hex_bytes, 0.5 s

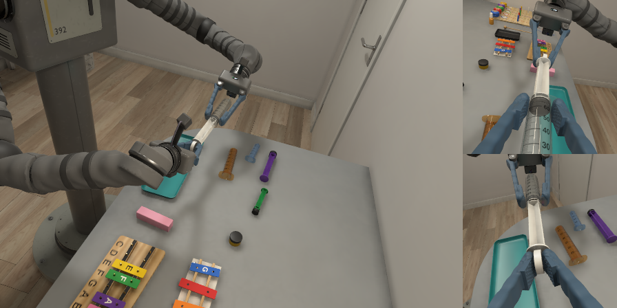R -12 538 644, 33 46 83, 93 -2 -36, 8. L 40 519 781, -34 42 -84, -93 -7 35, 30. Camera 688, 11 64 76, 99 -17 0

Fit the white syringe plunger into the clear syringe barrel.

82280783488F8058CFFEF800800800800800800FFF
